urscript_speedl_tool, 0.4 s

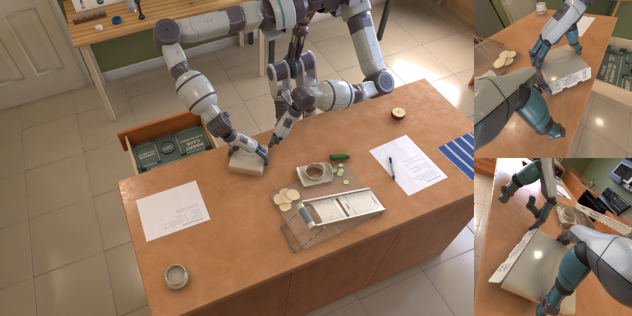R -17 1465 1113, 0 100 0, 96 0 -26, 119, tips 21 -30 143, 31 142 146, 7 142 148. L 108 1455 1237, -28 90 34, 34 -24 91, 60, tips 21 -3 154, 22 -112 154, 8 -54 93. Base. Camera 1681, -4 79 61, 100 5 0

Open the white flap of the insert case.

speedl(in_tool([0.000, 0.000, 0.000, 0.00, 0.00, 0.00]), a=5) # right
rq_move(0) # right
set_thumb([0.004, -0.004, -0.002]) # right
set_index([0.000, 0.000, 0.000]) # right
set_middle([-0.003, -0.002, -0.001]) # right
speedl(in_tool([0.021, 0.021, -0.050, 0.00, 0.00, 0.00]), a=5) # left
rq_move(126) # left
set_thumb([0.000, 0.000, 0.000]) # left
set_index([-0.001, -0.003, -0.001]) # left
set_middle([0.000, 0.000, 0.000]) # left
set_base([0.000, 0.000, 0.000])
